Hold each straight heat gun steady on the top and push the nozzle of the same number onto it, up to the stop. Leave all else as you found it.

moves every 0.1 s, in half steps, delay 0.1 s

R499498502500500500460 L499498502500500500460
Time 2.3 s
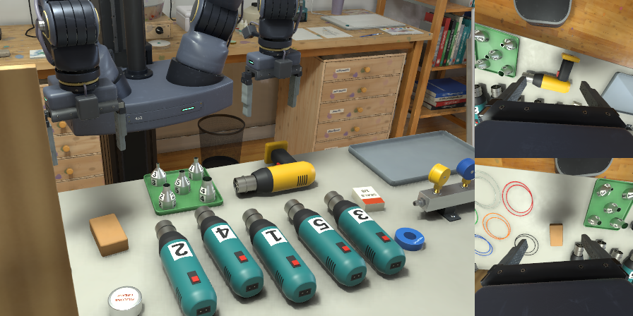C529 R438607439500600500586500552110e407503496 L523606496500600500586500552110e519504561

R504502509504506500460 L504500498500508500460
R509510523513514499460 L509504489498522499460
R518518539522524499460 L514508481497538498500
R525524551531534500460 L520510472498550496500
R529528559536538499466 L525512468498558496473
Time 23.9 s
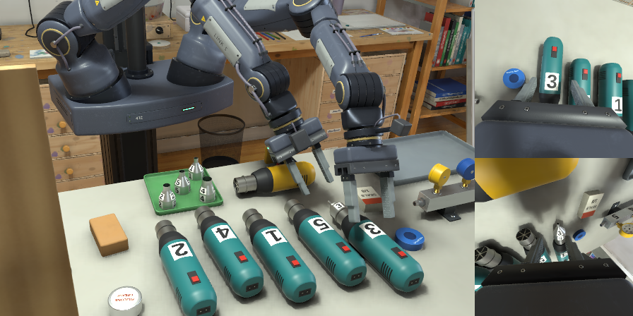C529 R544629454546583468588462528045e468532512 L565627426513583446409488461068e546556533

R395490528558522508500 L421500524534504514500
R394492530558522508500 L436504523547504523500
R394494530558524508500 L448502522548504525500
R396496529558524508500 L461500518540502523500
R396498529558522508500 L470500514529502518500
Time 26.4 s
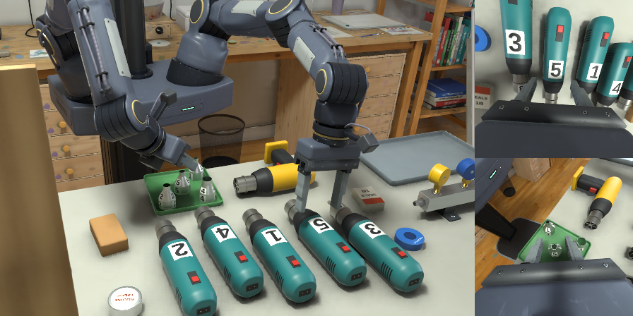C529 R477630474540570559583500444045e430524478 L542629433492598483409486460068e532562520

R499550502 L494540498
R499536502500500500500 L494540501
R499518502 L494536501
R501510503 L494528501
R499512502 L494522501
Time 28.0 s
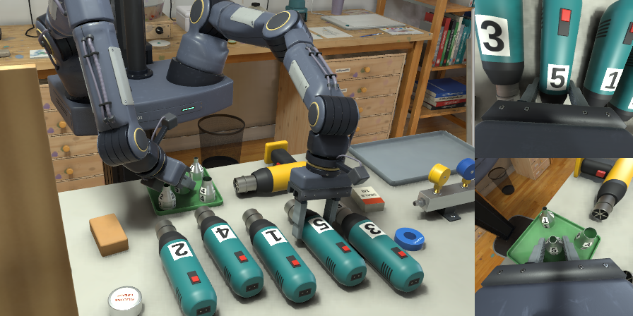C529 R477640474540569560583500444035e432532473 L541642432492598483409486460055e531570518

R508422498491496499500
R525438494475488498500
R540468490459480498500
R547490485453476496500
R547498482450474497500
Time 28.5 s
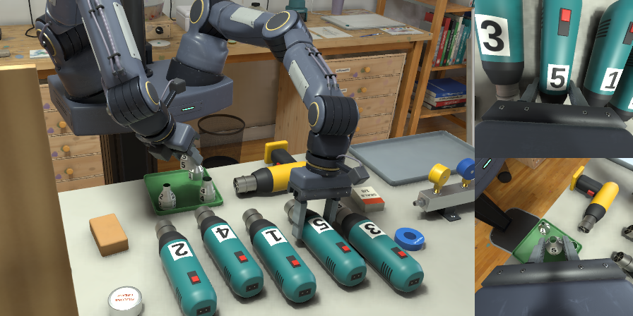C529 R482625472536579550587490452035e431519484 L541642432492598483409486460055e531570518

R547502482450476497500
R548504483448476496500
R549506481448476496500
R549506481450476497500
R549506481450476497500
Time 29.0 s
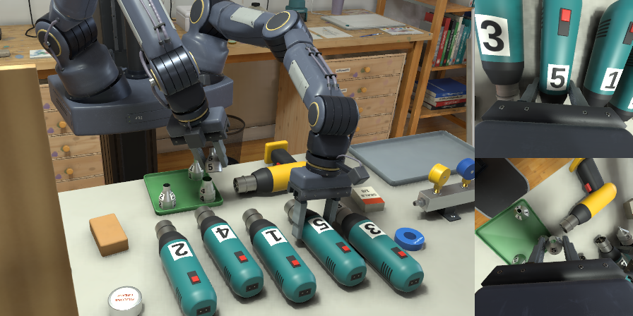C529 R495626467531594517594472483035e439514495 L541642432492598483409486460055e531570518

R548506480450476497500
R549508481448476496500
R551510483448476496500
R551510483448476496500
R549510481450476497500
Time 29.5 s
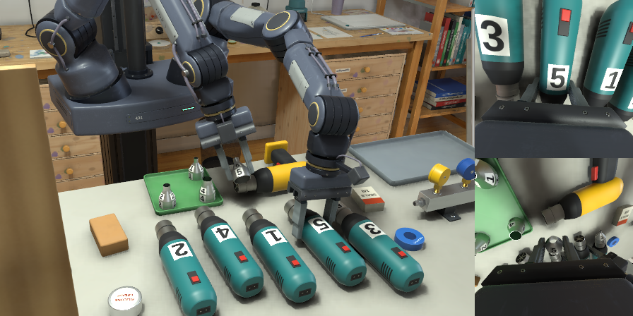C529 R509629461534592481594470519035e451515507 L541642432492598483409486460055e531570518

R551512483450476497500
R550510484451476495500
R541506488458480495500
R531504491469486497500
R518504495482492498500
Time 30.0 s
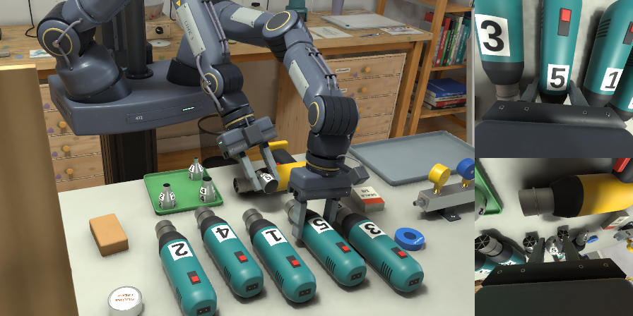C529 R522631457544576452585482549035e466524521 L541642432492598483409486460055e531570518

R504502498491496499500
R497500501
hold
hold
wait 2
R506512502
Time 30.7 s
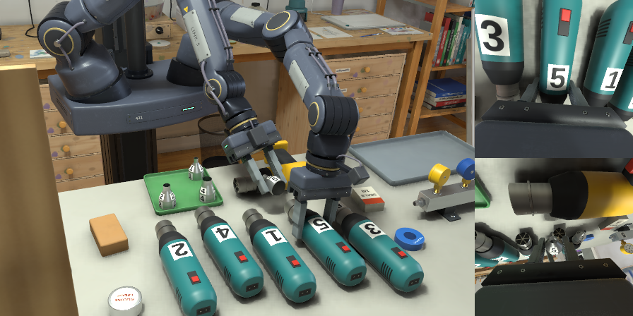C529 R525632456546571447583486554035e469527524 L541642432492598483409486460055e531570518

R515524502
R519532503
R519532500
R513528499
R509520496
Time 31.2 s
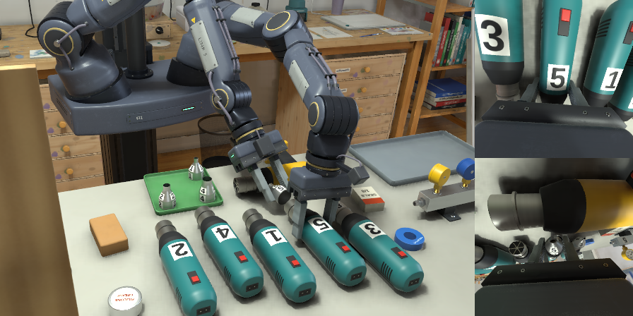C529 R529638456546571447583486554035e473533525 L541642432492598483409486460055e531570518

R507510493
R505504492
R506498494
R507498500
R506496502500502500500
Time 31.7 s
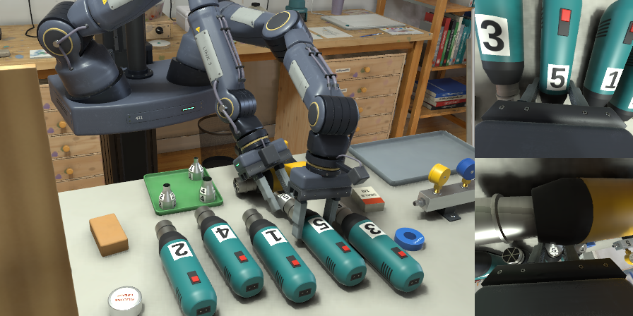C529 R531641454546571447583486554035e475537523 L541642432492598483409486460055e531570518

R506498502500506500500
R504498500500514500500
R503498499500520500500
R501498498500520500500
R502498497498516499500
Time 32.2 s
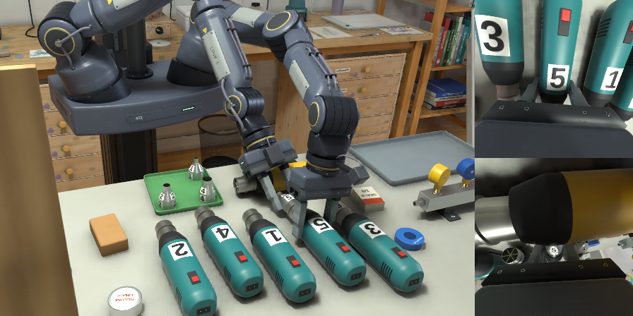C529 R532641454540572443588486545035e478542532 L541642432492598483409486461055e531570518

R502496494
R501496491
R501496491
R500496493499498497500
L496502502
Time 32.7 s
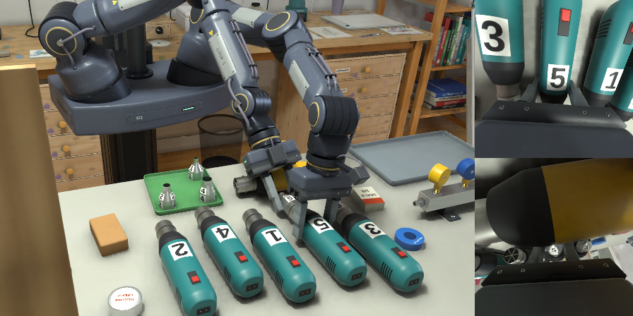C529 R533641453536572440591487539035e480546537 L541642432492598483409486460055e531570518

hold
hold
R499498497
R502498494
R504498490
R504498486
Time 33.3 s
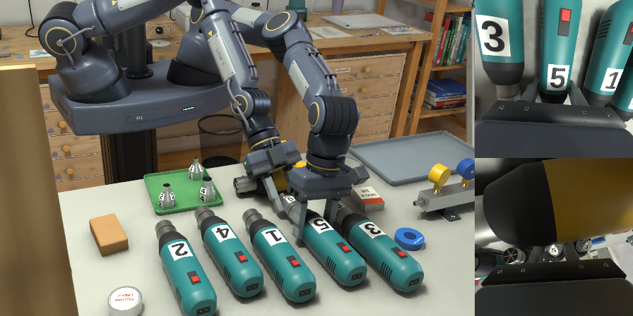C529 R533641452537571440591486539035e480545535 L541642432492598483409486460055e531570518

R505496484
R506496483
R506496480
R506496480
R505496482
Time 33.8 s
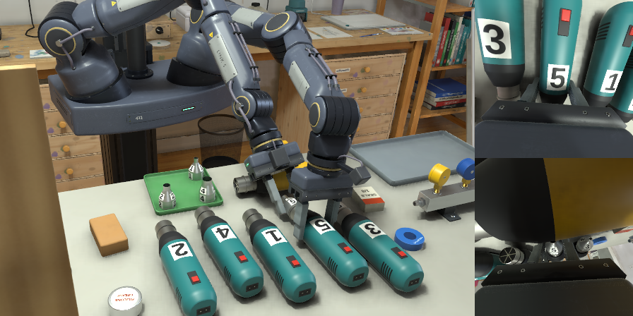C529 R534641450537572441591486539035e480546533 L542642432492598482409486460055e531570518

hold
R501496491
R497496498
R495496504
R495496508
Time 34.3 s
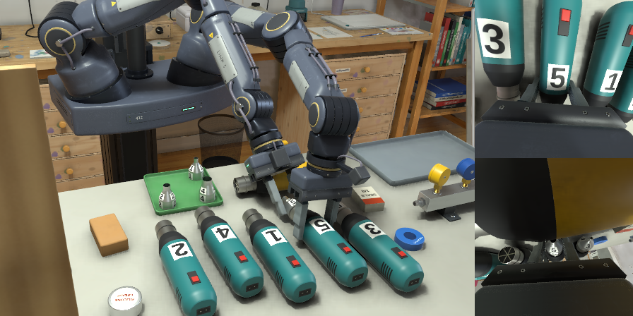C529 R534641450537572441591486540035e480546533 L541642432492598482409486460055e531570518

R496498507
hold
hold
R497498501 L499498502500500500500
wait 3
R497498501500500500510 L498498503500500500511
hold
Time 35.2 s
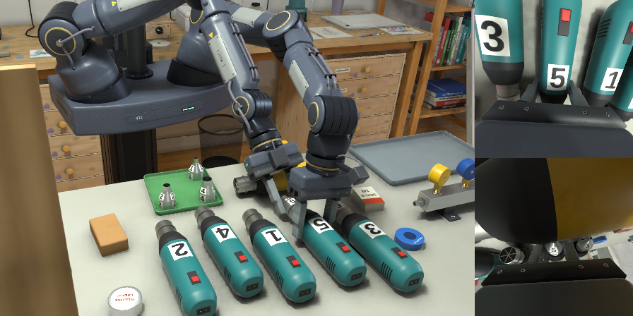C529 R534641450537571440591486540035e480546534 L541642432492598483409486460055e531570518

hold
hold
hold
R492484509
R487464518499500502520
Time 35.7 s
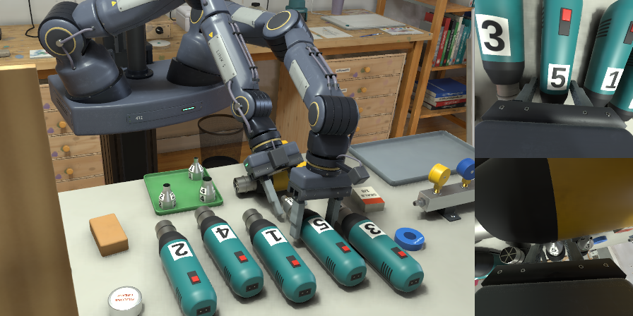C529 R534641451537571440591486540045e480546534 L541642432492598483409486460066e531569518

R477444521498494506500
R470434517498486511500
R471448498494472520500 L497498501
R473474479491460530500
R475492465489454536500
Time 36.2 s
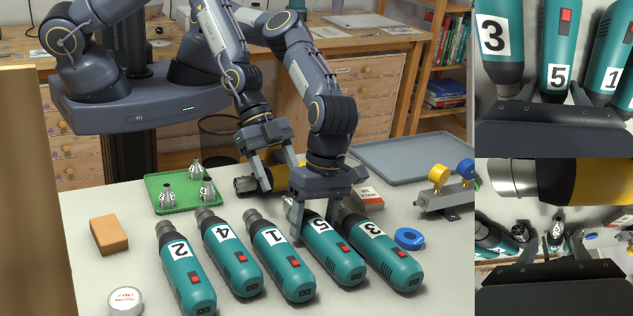C529 R528628453538573443585498553065e473532534 L541642432492598483409486460066e531570518

R476492463489452536500
R474492462489450536500 L500482504
R473492464489452536500 L502462504
R475492465490454534500 L505440508502496501500
R475492465489452536500 L501422513502488504479
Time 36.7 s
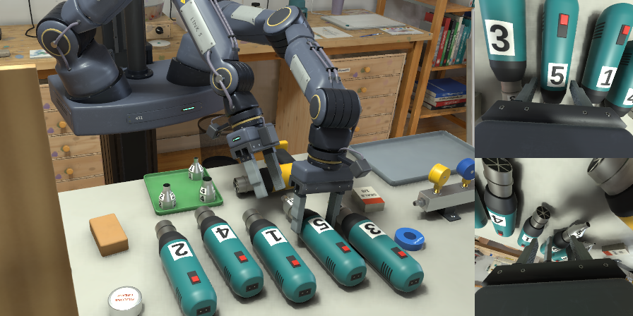C529 R521627443535581452549527582065e464525514 L542637433492598483409486460066e532567519

R479494466490450531500 L490438520508472510500
R485496472491448530500 L477470526513456517500
R488496471492446528500 L470490529513446520500
R492496476493446526500 L469494530513444520500
R493496477494446525500 L469494530516442520500
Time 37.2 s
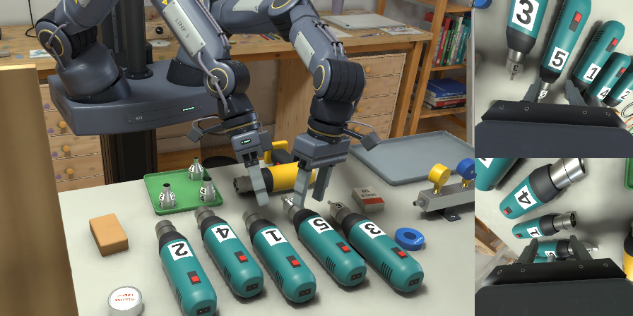C529 R517626434532587461496542591065e453524497 L538627438485598488431481430044e534559522

R493498477494446525500 L469494527516444520500
R493498474494444525500 L469496527515444521500
R492498476494444525500 L469496527515444521500
R492498479492446524500 L469494527515444521500
R495498478492444524500 L469494527515442521500
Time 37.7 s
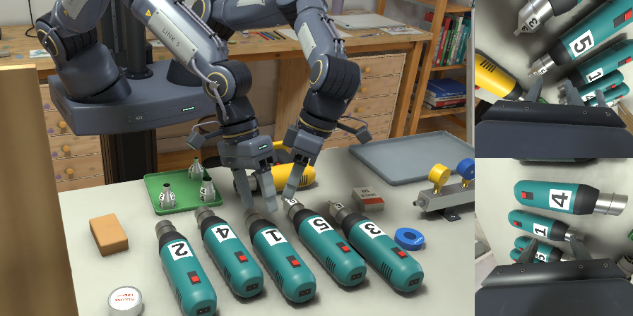C529 R515626428528592472444539573065e444529482 L530626445472596490479484404045e539554527

R500498481494442520500 L470494526516442520500
R503500483497442517500 L468494525516444520500e520488524
R507502485496442514500 L467494526519446519500e517488522
R510502488496440514500 L469494527522446518500
R510502488497440512500 L469498527526448519500
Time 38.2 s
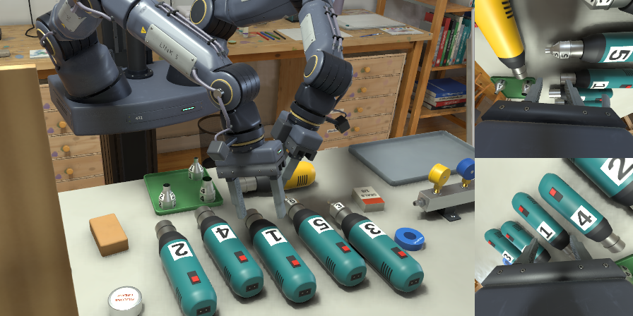C529 R516626423524595481410529531065e441538474 L522625452461591487532500405045e544548534

R509502486497440512500 L469498527530450519500
R509502486496440514500 L470500529532450520500
R509502486496442514500 L470498529532452520500
R509502489498448511500 L470498529532450520500
R507500493499460509500 L469498527533452519500
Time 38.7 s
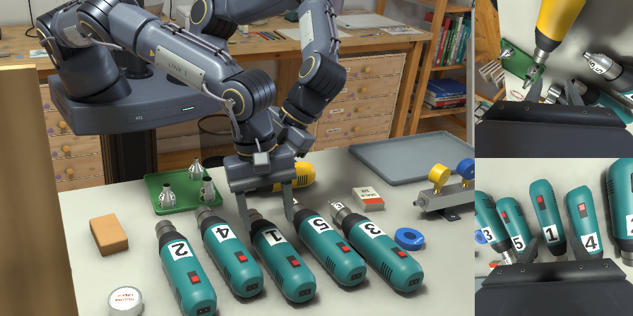C529 R519627419520598491404517478065e445551470 L514625459450586492568533434045e544545536

R502500497498476506500 L467498526533452519500
L467498526532450520500
R497498501500496500500 L469498527532450520500
L471496527532452517500
L471498524532452517500
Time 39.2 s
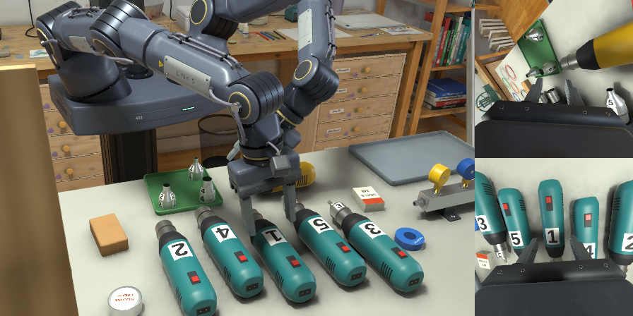C529 R520627418517598494408514463065e450559471 L506625465439579492579559483045e545541539

L469498523533454519500
L470500526538454519500
L470500529542458517500
L469502527544462516500
L469502527548464518500
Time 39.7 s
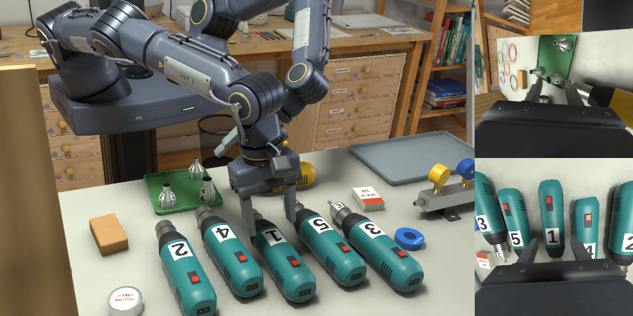C529 R520627418517598494408514463065e450559471 L498625472431572491565566537045e545538542

L470502529546464517500
L470502529546464517500
L469502527546464517500
L470502526545464519500
L470502526546464517500
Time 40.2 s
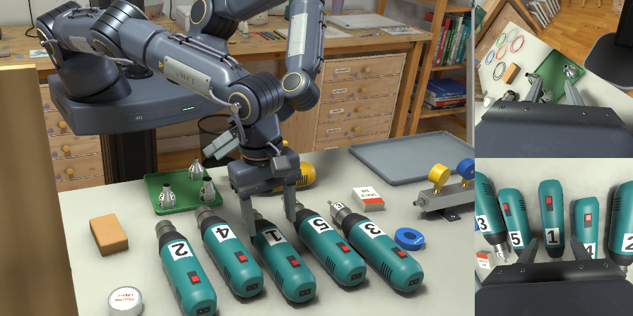C529 R520627417517598494408514463065e450559471 L490626479423563496535548580045e543537540

L471500527546464517500
L470500526546464517500
L472502525544464516500
L476502520538468515500
L480500516530476512500
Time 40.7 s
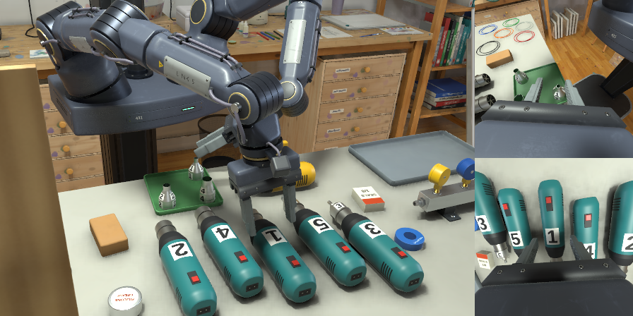C529 R520627417517598494408514463065e450559471 L483627486415553493499512599045e543537540

L488500511519486507500
L494500506508494503500
hold
L497498501
hold
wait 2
